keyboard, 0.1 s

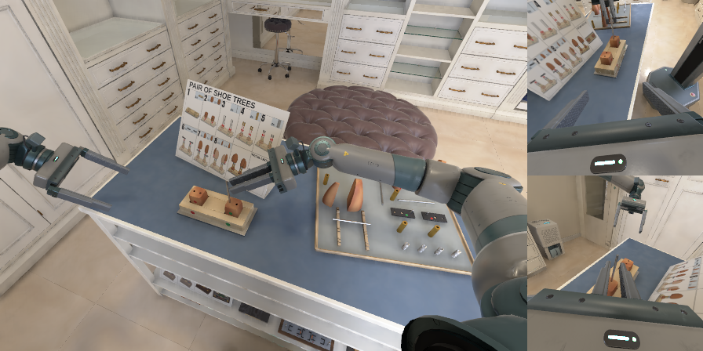R -81 528 468, -92 37 -11, -13 -3 99, 21. L -425 545 475, 79 62 2, 2 0 -100, 128. Base. Head -19 46. Camera 679, 0 72 69, 100 0 0

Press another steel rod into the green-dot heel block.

R> d22 r1 w3 i4 q1 l3
